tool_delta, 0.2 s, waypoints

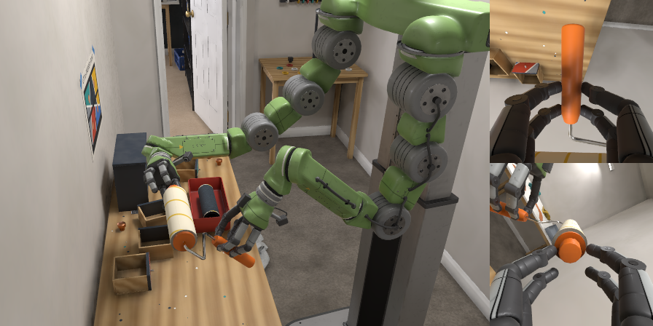R -181 610 967, 24 -2 -97, -40 -91 -8, 39, tips 18 -27 147, 18 28 146, -18 28 147, -18 -27 146. L -34 698 884, -60 79 -14, 23 0 -97, 21, tips 18 18 146, 18 -19 146, -18 -19 146, -18 18 146. Base. Camera 938, 1 48 88, 100 -1 0

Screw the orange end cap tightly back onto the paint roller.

R503508500500500445499t500500500i500500500m500500500r500500500 L500500499500499500485t500477489i501534482m499536480r501464479 B500500500
